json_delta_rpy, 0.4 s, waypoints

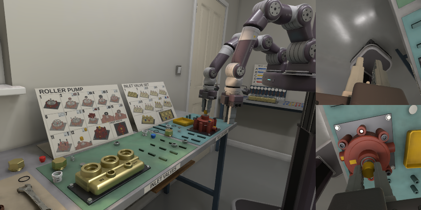R 472 90 129, 1 0 -100, 93 -37 1, 22. L 363 368 151, 0 -1 -100, 52 -85 1, 19. Base. Camera 453 1260 378, 26 -94 -20, -96 -28 5

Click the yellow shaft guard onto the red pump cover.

{"right": {"position": {"x": 0.2, "y": 0.5, "z": -9.8}, "rotation": {"roll": 0.1, "pitch": 0.0, "yaw": 0.0}, "grip": 0.00}, "left": {"position": {"x": -0.3, "y": 0.2, "z": 0.0}}, "base": {"forward": -0.1, "left": 0.1, "turn_left": 0.0}}
